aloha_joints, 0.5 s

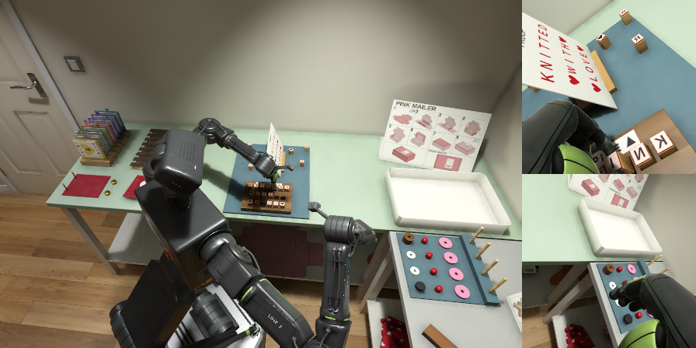R joints 32 83 9 125 87 -97 34, 360 -375 291, 0 0 -100, 100 0 0, 96, tips 15 -12 123, 21 106 124, 4 106 125, -13 107 122, -28 104 102. L joints 85 28 -95 108 55 -100 127, 481 108 67, 0 -12 -99, -70 -71 8, 6, tips 15 -32 124, 16 -61 125, 7 -45 63, -10 -43 56, -22 -42 51. Torso joints 347. Base. Camera -138 -607 1107, 42 55 -72, 78 -62 -2
[1.487, 0.495, -1.656, 1.889, 0.960, -1.747, 2.208, 0.07, 0.015, -0.032, 0.124, 0.016, -0.061, 0.125, 0.007, -0.045, 0.063, -0.010, -0.043, 0.056, -0.022, -0.042, 0.051, 0.558, 1.455, 0.160, 2.181, 1.518, -1.696, 0.594, 1.00, 0.015, -0.012, 0.123, 0.021, 0.106, 0.124, 0.004, 0.106, 0.125, -0.013, 0.107, 0.122, -0.028, 0.104, 0.102, 0.347, 0.000, 0.000, 0.000]

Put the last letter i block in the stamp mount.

[1.480, 0.451, -1.686, 1.859, 0.941, -1.790, 2.216, 0.00, 0.018, -0.047, 0.120, 0.018, -0.048, 0.121, 0.007, -0.045, 0.063, -0.010, -0.044, 0.055, -0.022, -0.042, 0.051, 0.558, 1.454, 0.160, 2.180, 1.517, -1.696, 0.592, 1.00, 0.015, -0.012, 0.123, 0.021, 0.106, 0.124, 0.004, 0.106, 0.125, -0.013, 0.107, 0.122, -0.028, 0.104, 0.102, 0.347, 0.000, 0.000, 0.000]
